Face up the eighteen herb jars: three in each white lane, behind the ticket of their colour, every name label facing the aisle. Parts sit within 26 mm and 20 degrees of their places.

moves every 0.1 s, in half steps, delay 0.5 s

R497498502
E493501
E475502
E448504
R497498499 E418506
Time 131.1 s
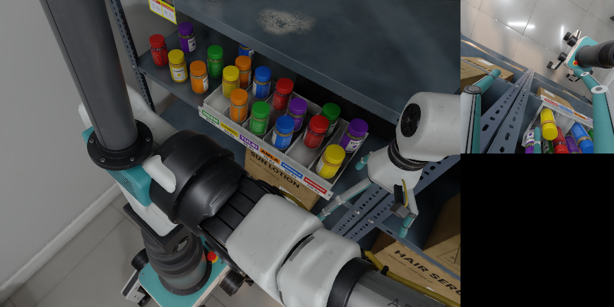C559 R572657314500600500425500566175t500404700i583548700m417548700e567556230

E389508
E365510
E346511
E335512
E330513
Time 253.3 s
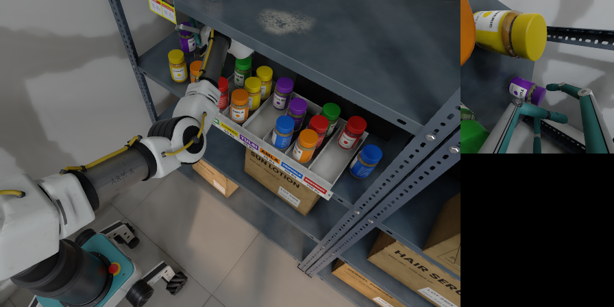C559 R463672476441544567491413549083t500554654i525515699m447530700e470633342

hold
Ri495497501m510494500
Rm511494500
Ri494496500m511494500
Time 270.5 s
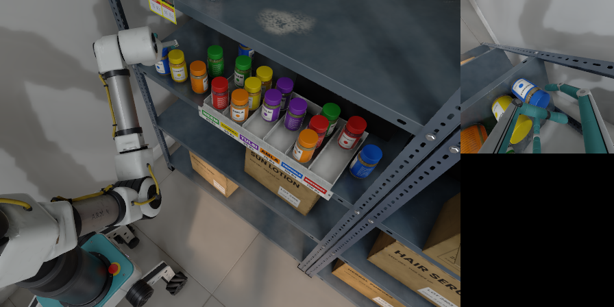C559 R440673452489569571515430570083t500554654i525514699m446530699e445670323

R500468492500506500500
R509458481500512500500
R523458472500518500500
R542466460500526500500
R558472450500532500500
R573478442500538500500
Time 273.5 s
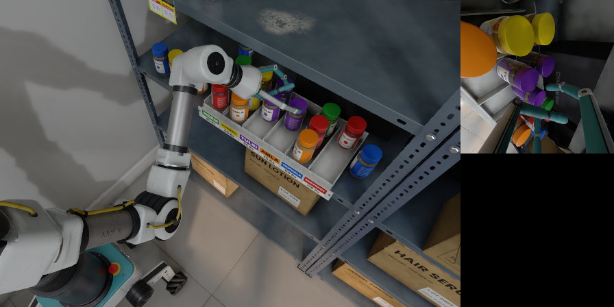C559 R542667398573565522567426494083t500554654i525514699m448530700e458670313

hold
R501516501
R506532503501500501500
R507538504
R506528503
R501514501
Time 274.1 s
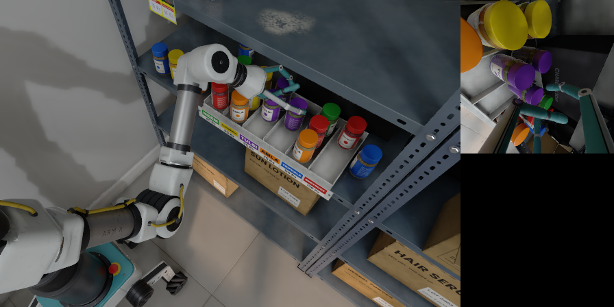C559 R544666398574564521567426493083t500554654i525514699m448530700e459669314

hold
hold
hold
Ri494497501m511494500
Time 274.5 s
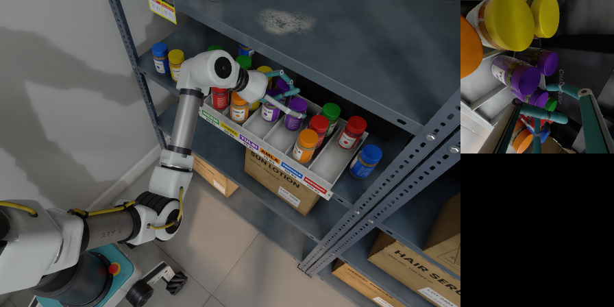C559 R545672398573565521567426492083t500554654i525514699m448530700e458670312

hold
Ri494496500m511494500
Ri493496499m509494500
Ri494496499m509494500
Ri494497499m510494499
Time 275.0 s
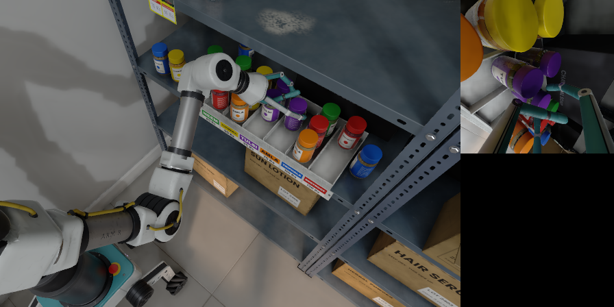C559 R546673398573565522567426492080t500554654i524514700m450529700e458671312

Ri492497499m511494498
Ri491498499m511495499
Ri489499498m512495498
Ri487500497m512496498
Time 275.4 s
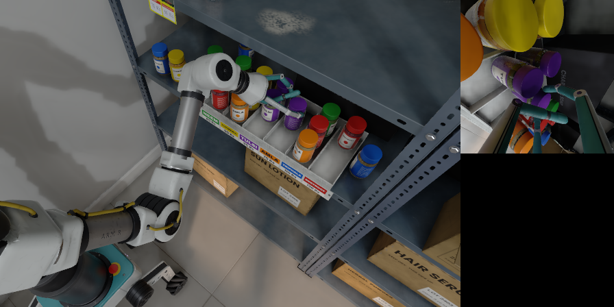C559 R546673398573564522567426492067t500554654i518509700m460522700e458671312

Ri485501496m512497498
hold
hold
R499488499
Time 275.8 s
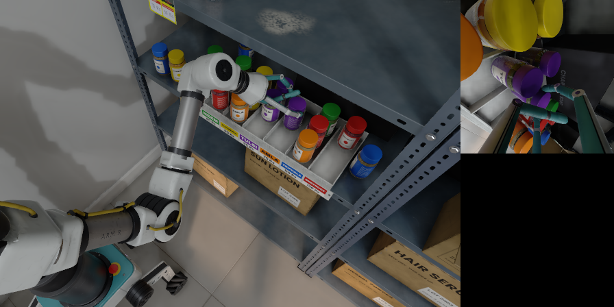C559 R546673398573564522567426492065t500554654i518508701m462521699e458671312

R499478499
R499478499
R497482500
hold
hold
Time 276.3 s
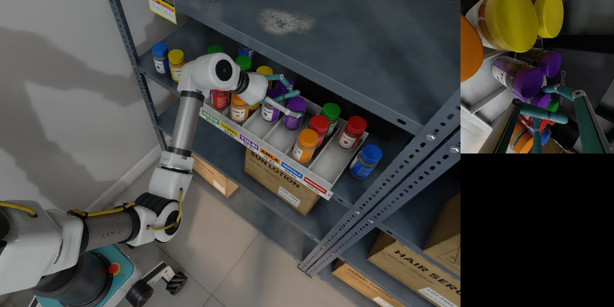C559 R545673398573565522567426492066t500554654i517509700m461522699e458671312

hold
hold
hold
R497494500
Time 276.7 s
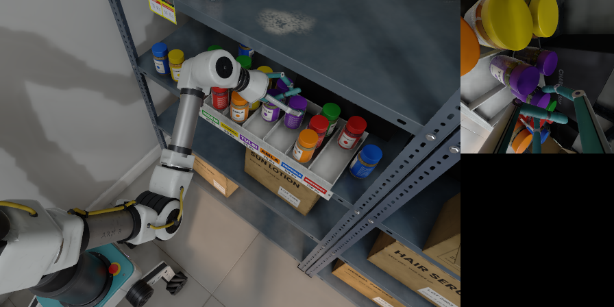C559 R546671398573565522567426492065t500554654i517509700m461522699e458670313

hold
hold
hold
R494490489499490499500
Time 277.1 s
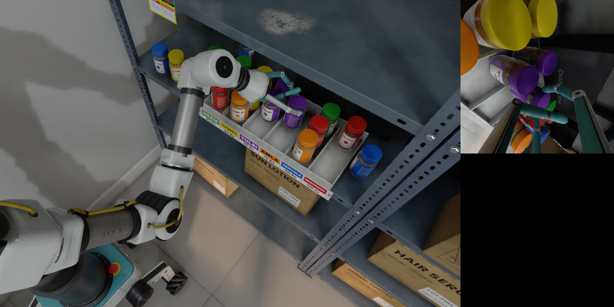C559 R546671398573565522567426492065t500554654i517509700m461522699e458670313

R491484475500478497500
R486478460500466497500e520524426
R483474451503456497500
R475470447501446499500
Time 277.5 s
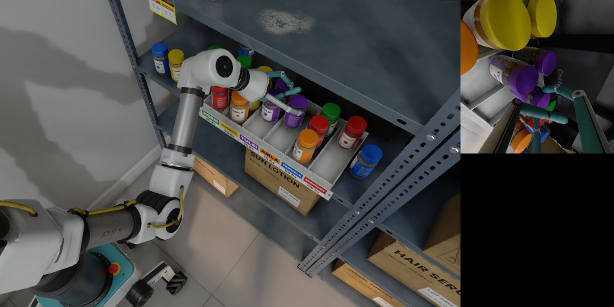C559 R546670398573565522567426492065t500554654i517509700m461522699e458670313

R471470446501438499500
R463470449501430499500
R454472455501426499500
R448476465501424499500
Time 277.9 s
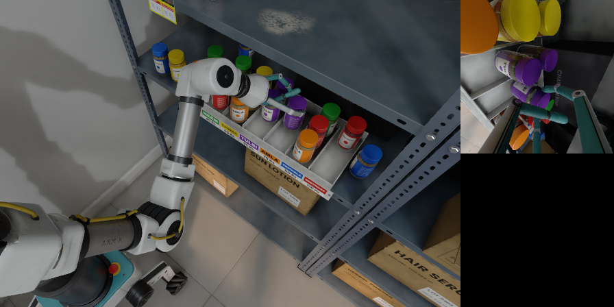C559 R544668394569564534567425504065t500554654i517509700m461522699e460673303

R442480474500422500500
R444486484500422500500
R447492492499424501500
R455500502499426501500
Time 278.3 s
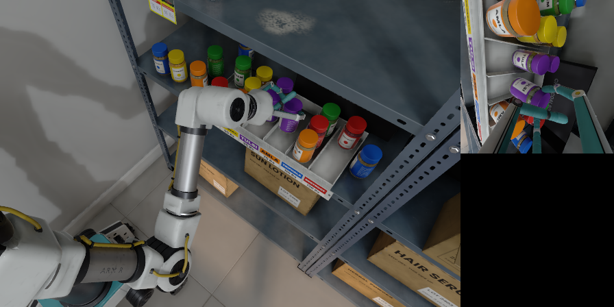C559 R537663387551563559559425528065t500554654i517509700m461522699e465675282

R465506511499430501500
R479516514499438501500
R494524516499444501500
R503536514497454500500
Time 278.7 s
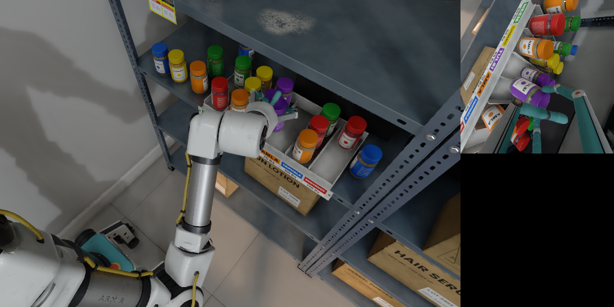C559 R526661384520563575540425552065t500554654i517509700m461522699e474670266

R513542512497464500500
R509540508499476499500
R503530503500486500500
R496518499
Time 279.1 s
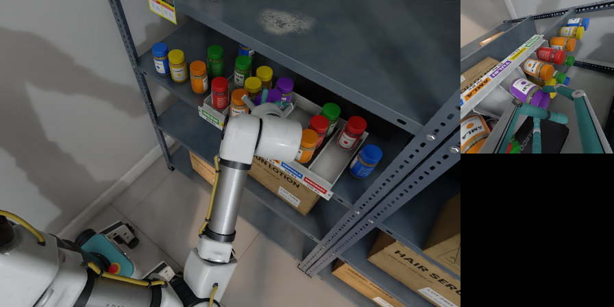C559 R520664386490564576518426564065t500554654i517509700m461522699e482663264

hold
hold
hold
R497496500
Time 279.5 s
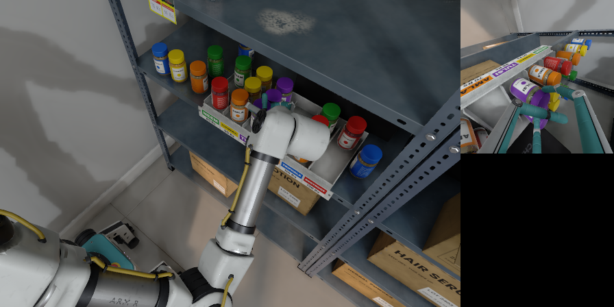C559 R521671388476564573506426567065t500554654i516509700m461522699e486660267

Ri506504500m489506500
Ri506503499
Rm489506500
R497498500i507503500m491506500
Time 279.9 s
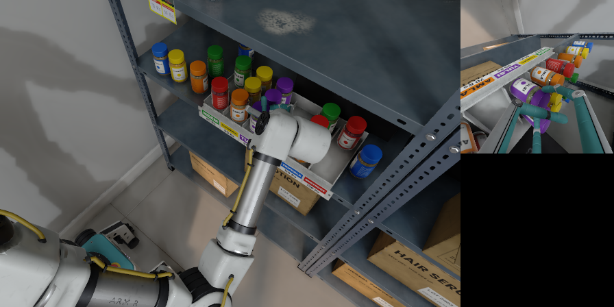C559 R521673388476564573506426567065t500554654i516509700m461522699e486660267

Ri504503500m496503500
Ri502502500m499501500
hold
hold
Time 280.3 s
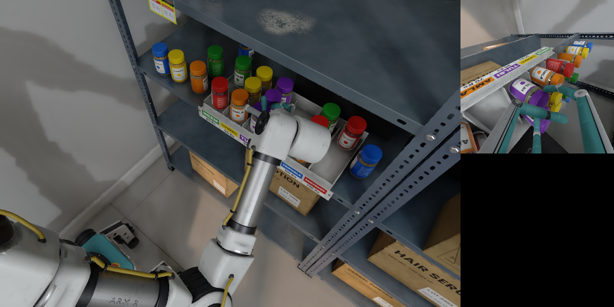C559 R521672388476564573506426567077t500554654i522512699m451527699e486660267

Rm501500500
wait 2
R492490500500510500500
R485484505500520500500
R474478511500532500500
R467476518500540500500e460536499
R459476527500550500500e450544513
R452478534499556499500e442550531
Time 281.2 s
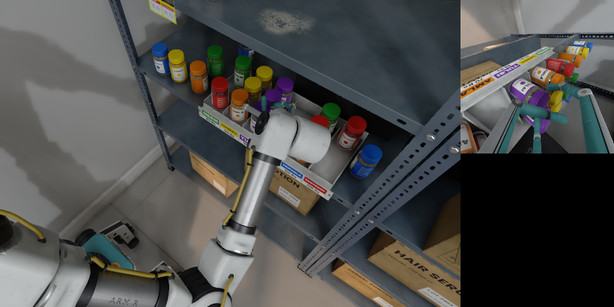C559 R521673388476564573506426567083t500554654i525514699m447530699e485660267

R444480540499560499500e435552549
R437482545499564499500
R434486551497568500500
R431488554497570500500
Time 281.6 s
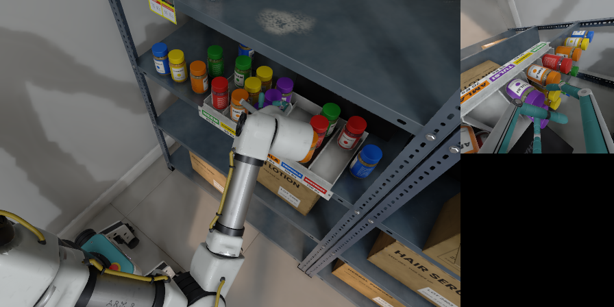C559 R518670390490564576519426565083t500554654i525514699m447530699e479666267

R431488556496572502500
R431490556496572502500
R433492558494572503500
R437494556493570505500
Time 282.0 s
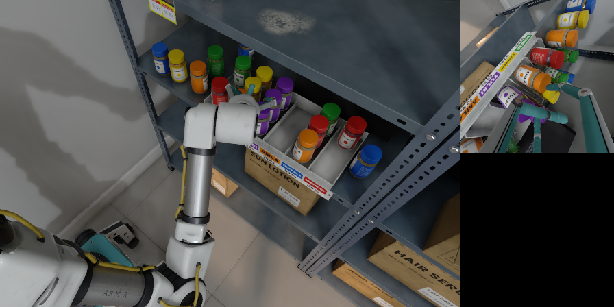C559 R510667397518566573541427555082t500554654i525514699m448530699e467674278

R441494555493566505500
R447494552495560506500
R454494544495554506500
R462494538497546506500
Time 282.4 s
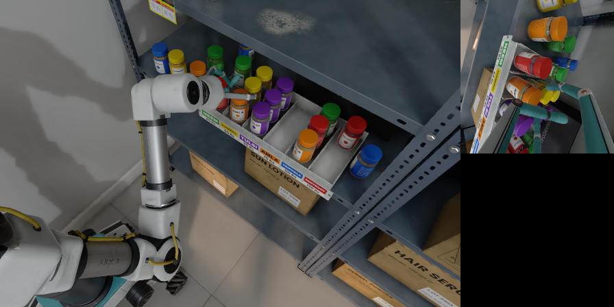C559 R501666406545568558562429535082t500554654i525514699m448530699e453677301

R470496529497536506500
R477498522499526504500
R486498512499516501500
hold
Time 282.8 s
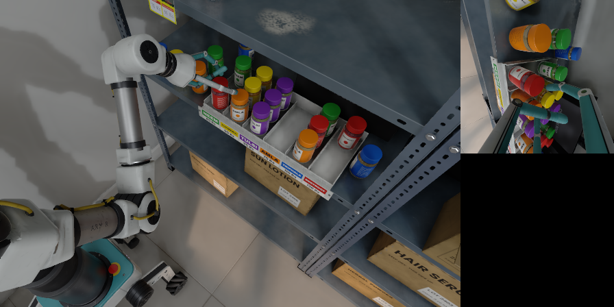C559 R492666414560572535573433511082t500554654i525514699m448530699e440672323

hold
hold
hold
hold
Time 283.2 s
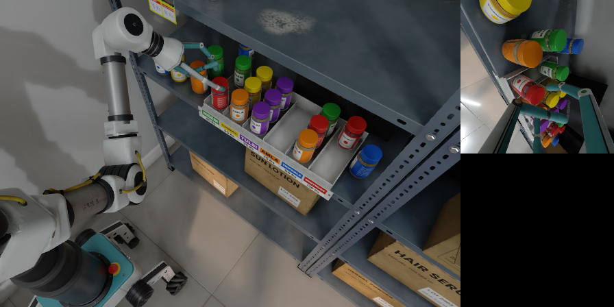C559 R487666418564574520576435496082t500554654i525514699m448530699e434666333

hold
hold
R497500500
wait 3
R503514500
